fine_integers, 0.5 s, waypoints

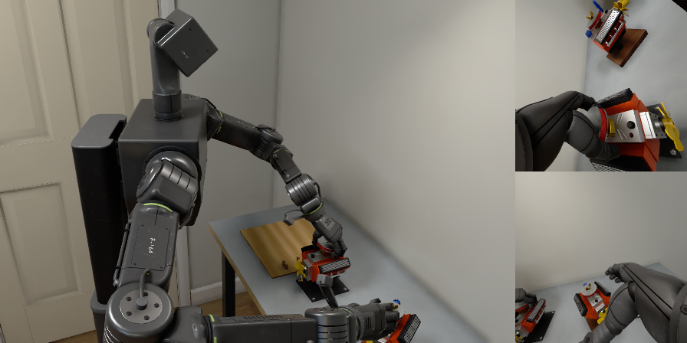R 448 -327 275, 2 81 -58, 100 -1 1, 81, tips 12 -21 97, 17 101 98, 3 101 98, -11 101 96, -23 96 79. L 460 60 130, 6 25 -97, -81 58 10, 52, tips 13 -6 105, 19 -70 106, 5 -73 106, -9 -34 56, -18 -33 50. Base. Camera 206 -1035 940, 4 89 -45, 100 -4 2
44810,-32700,27502,-16608,-16474,-8629,8060,1248,-2147,9697,1738,10066,9757,310,10082,9850,-1061,10129,9552,-2334,9641,7930,46027,5985,12972,-13327,26437,2962,5226,1344,-631,10500,1941,-6966,10582,470,-7269,10559,-885,-3379,5557,-1783,-3277,5020,0,0,0

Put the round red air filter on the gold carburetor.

44911,-32668,27436,-16611,-16468,-8616,8060,1159,-2081,9766,1731,10010,9777,316,10040,9909,-1052,10097,9512,-2354,9762,7786,46208,6041,13921,-13393,26423,3057,7646,1149,307,10471,2280,-9864,9971,491,-8057,10515,-856,-3363,5568,-1757,-3281,5050,11,-10,-3
